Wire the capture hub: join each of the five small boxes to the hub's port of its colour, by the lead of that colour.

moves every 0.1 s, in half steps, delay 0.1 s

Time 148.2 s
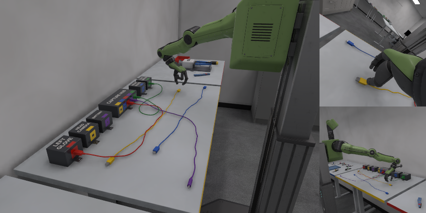C524 R530607596504600494587493450030t515524625i524569625m506569625r490541566e543531557

R489504495504502500500
hold
hold
R500500500
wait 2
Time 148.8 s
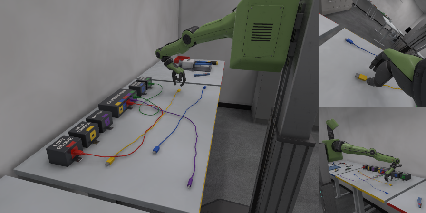C524 R528608596504600496586495449030t515524625i524569625m506569625r490541566e541530556

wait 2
R500514500502498500500
R498528498506496503500
R498542496508494503500
R498548498508492503500
R500542498506492503500
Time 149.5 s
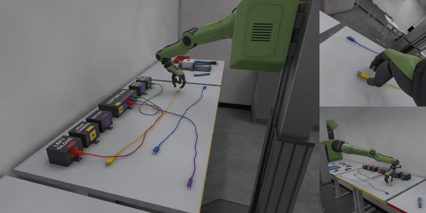C524 R528613595503600499587498451030t515524625i524569625m506569625r490541566e541533555

R500528500504492500500
R500514500
hold
hold
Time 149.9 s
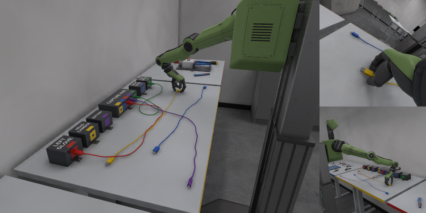C524 R528619595502600503590500456030t515524625i524569625m506569625r490541566e542539553

Rt500505500i500496500m500496500
R500504500500500500500t500506500i500495500
Rt500506500i500495500m500495500
Rt500506499i500495500m500495500
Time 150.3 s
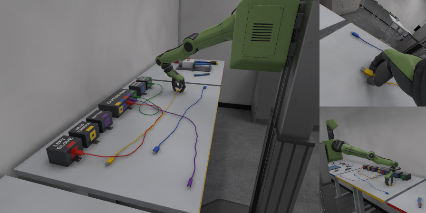C524 R528619596501600504590501456024t515526625i524566625m506565625r490541566e542539553

Rt500507499i500495500
Ri500495500m500496500
Ri500495500m500496500
Rt500499500i500499500m500496500
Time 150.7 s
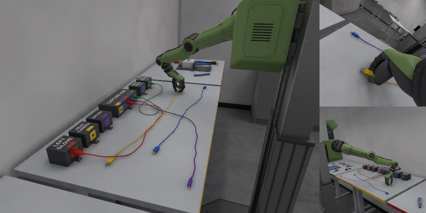C524 R528619595501600503590500456014t515531624i524561626m506560625r490541566e542539553

Rm500496500
Rt500501500i500498499m500501500
Rt501508498i499495499m500498499r500500499
Rt501516495i498491497m499495497r500500497
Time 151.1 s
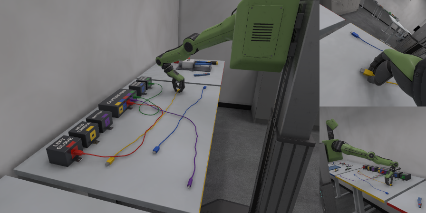C524 R528619595502600503590500456013t515531624i524560625m506558625r490541566e542539552

Rt502520493i498489496m499491496
Rr500500497
Rm500493497r500500497
hold
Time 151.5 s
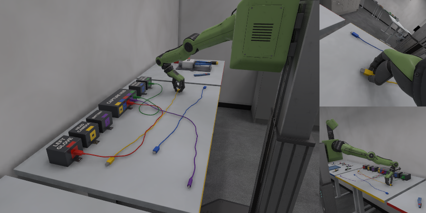C524 R528619595502600503590500456009t514533624i524559625m506557624r490541563e542539552

Rm500493497r500500497
R500500502
R502494514502500502500t502519494r500501497
R509484529
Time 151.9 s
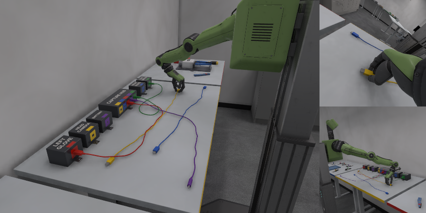C524 R528619596502600503590500456009t514533624i524559625m506557624r490541560e542539552

R515468546504498504500
R520456555504496504500i498489496m499492496r500501498
R531454548500494500500
R542458535499490494500
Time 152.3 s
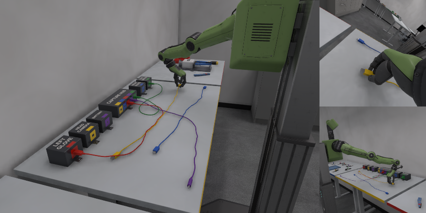C524 R531612605499600506590504458009t514533624i524559625m506557624r490542557e546538556

R548478525499488492500
R544498519501490492500
R529504511502494496500
R510502503
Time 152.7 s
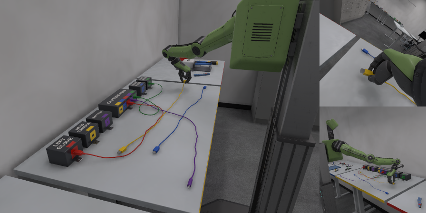C524 R541609610504600505593499464009t514533624i524559625m506557624r490542556e554544558

hold
hold
hold
R500498498500500500500
R500492500e500490500
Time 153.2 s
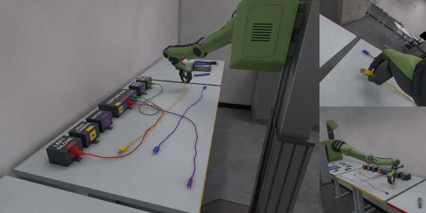C524 R541609610504600506593498465009t514533624i524559625m506557624r490542556e555545558

R500476500e500474500
R500458500e500458500
R500446498e500454500
R500440498e502452500
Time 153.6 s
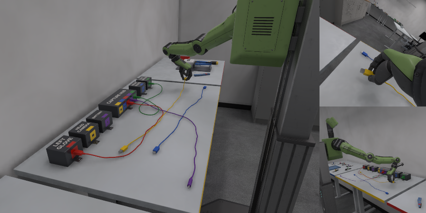C524 R541603611504600506594498465009t514533624i524559625m506557624r490542556e555541558

R500446498e502454500
R502452500e500452500
R500454500e500452500
R500456498e498452500
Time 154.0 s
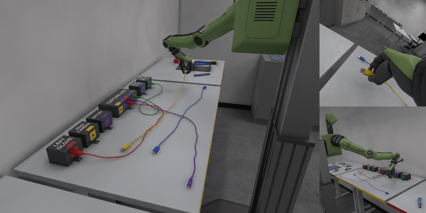C524 R541592611504600506594498465009t514533624i524559625m506557624r490542556e556531558

R500468498e496456500
hold
R500496500
hold
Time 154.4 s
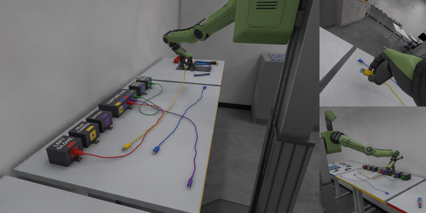C524 R541586610504600506593499465009t514533624i524559625m506557624r490542556e555522558

hold
hold
hold
hold
B500500505
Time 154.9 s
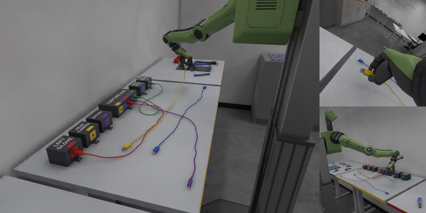C524 R541586610504600506593498465009t514533624i524559625m506557624r490542556e555523558

B499500514
B499500527
R496498498 B498500538
R496498496 B498500547
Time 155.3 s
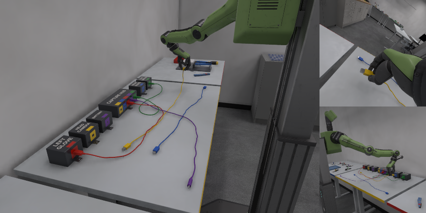C524 R536586609503600506595499468009t514533624i524559625m506557624r490542556e552523556

R496500496 B497500556
B497500564
R498500498 B497500571
R498498498 B496500575
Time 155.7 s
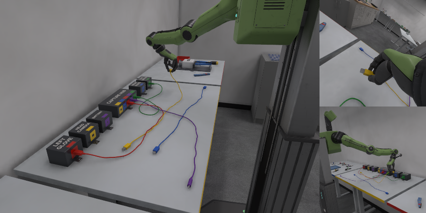C524 R512586597503600506599498483009t514533624i524559625m506557624r490542556e536523548

B496500580
B496500583
B496500585
B496500585
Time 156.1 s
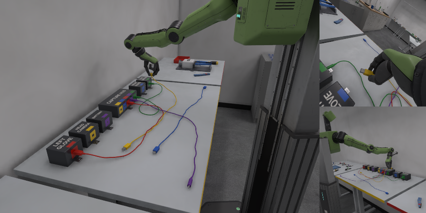C524 R482586574501600507600499505009t514533624i524559625m506557624r490542556e516523532

B496500583
B496500580
B496500575
B497500569
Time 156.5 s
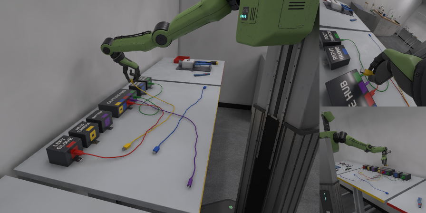C524 R456586544500600507596498529009t514534624i524559625m506557624r490542556e500523511

B497500561
B497500553
R500500502 B498500543
B498500533
